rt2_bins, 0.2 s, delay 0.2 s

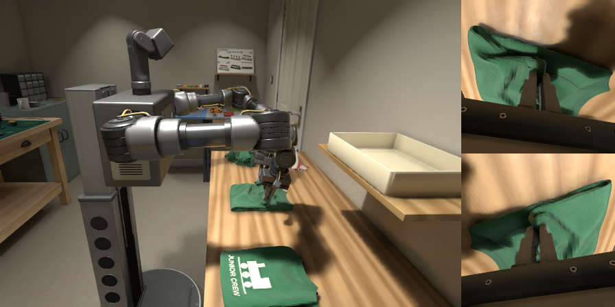R 512 -24 57, -21 23 -95, -98 0 21, 7. L 513 129 58, -21 -23 -95, 98 0 -22, 7. Base. Camera 309 -908 566, 6 94 -34, 100 -5 2

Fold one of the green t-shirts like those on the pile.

0 140 128 124 128 125 128 238 139 128 124 128 124 128 245 128 128 128
